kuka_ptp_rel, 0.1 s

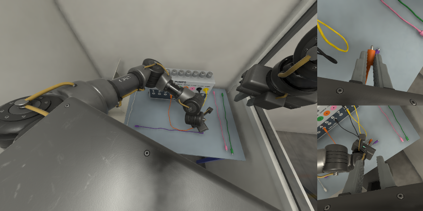R joints 141 16 -99 137 -67 20 33, 388 -109 1352, 34 0 -94, 0 -100 0, 25. L joints 70 1 -106 97 -50 -45 -50, 460 -92 974, 39 -36 -85, -67 -75 1, 13. Torso joints 928. Base. Head 28 58. Camera 111 32 1609, 46 25 -85, 47 -88 0

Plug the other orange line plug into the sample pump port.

R: PTP_REL {A1 0.02, A2 -0.06, A3 0.02, A4 -0.03, A5 0.00, A6 0.03, A7 0.03}
L: PTP_REL {A1 1.55, A2 1.11, A3 1.35, A4 1.44, A5 -5.25, A6 -0.54, A7 7.97}
L: GRIP(6.7)
